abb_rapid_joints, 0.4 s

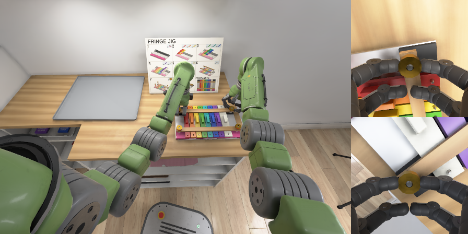R joints -4 51 13 38 134 128 70, 686 -160 35, 0 0 -100, 37 93 0, 21, tips 19 -18 131, 18 19 131, -18 8 127, -18 -9 127. L joints -10 23 36 56 63 -152 -102, 595 103 35, 0 0 -100, 100 7 0, 21, tips 19 19 131, 18 -19 131, -18 -10 128, -18 9 128. Torso joints 621. Base. Camera 107 17 658, 57 14 -81, 24 -97 0
T_ROB_R: MoveAbsJ [-3.6,51.4,12.5,38.3,134.3,127.9,69.7], vmax, fine, tool0;
T_ROB_R: g_MoveTo 20.8;
T_ROB_R: Set_thumb [18.7,-18.2,130.8];
T_ROB_R: Set_index [18.4,18.6,130.6];
T_ROB_R: Set_middle [-18.4,7.7,126.9];
T_ROB_R: Set_ring [-18.4,-8.7,127.1];
T_ROB_L: MoveAbsJ [-10.5,22.9,35.8,55.6,63.1,-151.6,-102.2], vmax, fine, tool0;
T_ROB_L: g_MoveTo 21.1;
T_ROB_L: Set_thumb [18.9,18.5,131.1];
T_ROB_L: Set_index [18.4,-18.6,130.8];
T_ROB_L: Set_middle [-18.4,-10.0,127.8];
T_ROB_L: Set_ring [-18.4,9.1,127.6];
Set_torso [620.5];
Set_base [0.0,0.0,0.0];

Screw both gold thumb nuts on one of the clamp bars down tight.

T_ROB_R: MoveAbsJ [-4.0,51.8,13.2,36.2,135.2,126.4,55.9], vmax, fine, tool0;
T_ROB_R: g_MoveTo 24.5;
T_ROB_R: Set_thumb [18.7,-20.8,130.9];
T_ROB_R: Set_index [18.4,21.0,130.8];
T_ROB_R: Set_middle [-18.4,9.7,126.9];
T_ROB_R: Set_ring [-18.4,-10.7,127.1];
T_ROB_L: MoveAbsJ [-10.2,22.9,38.0,52.1,60.5,-148.6,-88.9], vmax, fine, tool0;
T_ROB_L: g_MoveTo 24.3;
T_ROB_L: Set_thumb [19.0,19.7,131.2];
T_ROB_L: Set_index [18.4,-20.8,131.1];
T_ROB_L: Set_middle [-18.4,-12.0,127.8];
T_ROB_L: Set_ring [-18.4,11.1,127.6];
Set_base [0.0,0.1,0.0];
